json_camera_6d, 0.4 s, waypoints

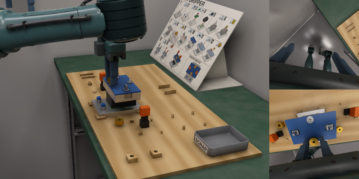R -67 -32 1011, -1 91 41, 39 38 -84, 30. L -406 -295 1236, -1 92 40, 82 24 -52, 110. Base. Camera 484, 1 -92 -40
{"right": {"position": [-0.067, -0.032, 1.011], "rotation": [0.921, -0.148, 0.360, 0.389, 0.378, -0.840], "gripper": 0.030}, "left": {"position": [-0.406, -0.295, 1.236], "rotation": [0.571, -0.321, 0.756, 0.821, 0.238, -0.519], "gripper": 0.110}, "base": [0.000, 0.000, 0.000]}

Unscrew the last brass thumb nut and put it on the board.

{"right": {"position": [-0.067, -0.032, 1.011], "rotation": [0.843, 0.227, -0.488, -0.537, 0.331, -0.775], "gripper": 0.030}, "left": {"position": [-0.405, -0.295, 1.236], "rotation": [0.571, -0.321, 0.755, 0.821, 0.239, -0.519], "gripper": 0.110}, "base": [0.000, 0.000, 0.000]}
